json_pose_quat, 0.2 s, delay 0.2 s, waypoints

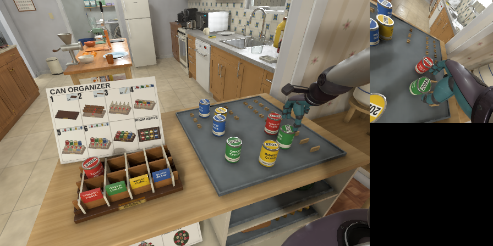R 457 -145 128, 0 0 -100, 92 -39 0, 68, tips 15 5 124, 24 88 126, 6 89 126, -10 40 66, -22 39 59. Base. Camera 32 382 528, 79 -22 -57, -30 -95 -5
{"arm": {"position": [0.457, -0.145, 0.128], "rotation": [0.001, 0.833, 0.553, 0.002], "gripper": 0.068, "thumb": [0.015, 0.005, 0.124], "index": [0.024, 0.088, 0.126], "middle": [0.006, 0.089, 0.126], "ring": [-0.010, 0.040, 0.066], "little": [-0.022, 0.039, 0.059]}, "base": [0.000, 0.000, 0.000]}

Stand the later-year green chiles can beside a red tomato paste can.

{"arm": {"position": [0.457, -0.146, 0.102], "rotation": [0.002, 0.832, 0.555, 0.001], "gripper": 0.069, "index": [0.024, 0.089, 0.126], "ring": [-0.010, 0.040, 0.065], "little": [-0.021, 0.039, 0.058]}, "base": [-0.001, 0.001, 0.000]}
